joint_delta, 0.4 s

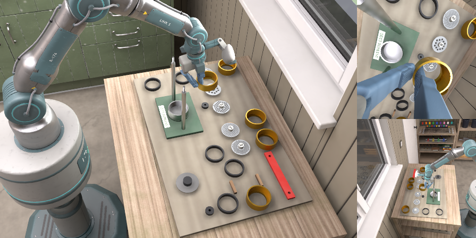R joints -18 34 94 0 45 91, 615 188 171, 11 4 -99, 95 29 12, 6. Torso joints 200. Base. Camera 492 -837 1182, 3 64 -77, 100 -4 0

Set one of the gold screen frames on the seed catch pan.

R492406693498397499494 B500500500
